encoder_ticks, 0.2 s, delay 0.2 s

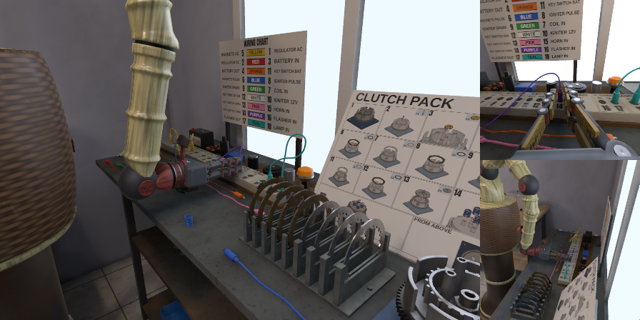R joints 22 57 71 66 154 96 -6, 575 -83 64, 99 8 -11, 8 -100 1, 16. Torso joints 422. Camera 104 -704 330, 59 74 -31, 77 -63 -3
2294,2693,2852,2797,3796,3139,1976,16,422

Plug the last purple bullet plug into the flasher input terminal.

2411,2570,2906,2923,3614,3094,1830,20,422
